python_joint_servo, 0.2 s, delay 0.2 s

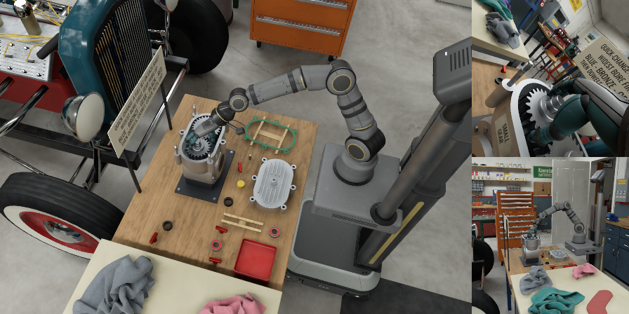R joints 28 29 46 91 5 24 -35, 599 142 953, 17 12 -98, 78 59 20, 63, tips 12 2 104, 20 77 105, 4 77 105. Torso joints 460. Base. Camera 273 860 2028, 15 -54 -83, -96 -28 1
arm.servo_j([0.490, 0.507, 0.801, 1.589, 0.085, 0.414, -0.614])
arm.gripper.move(0.063)
arm.move_thumb(0.012, 0.002, 0.104)
arm.move_index(0.020, 0.077, 0.105)
arm.move_middle(0.004, 0.077, 0.105)
torso.move(0.460)
base.move(0.000, 0.000, 0.000)

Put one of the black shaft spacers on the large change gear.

arm.servo_j([0.492, 0.502, 0.802, 1.584, 0.087, 0.423, -0.612])
arm.gripper.move(0.071)
arm.move_thumb(0.013, -0.002, 0.105)
arm.move_index(0.020, 0.080, 0.106)
arm.move_middle(0.005, 0.081, 0.105)
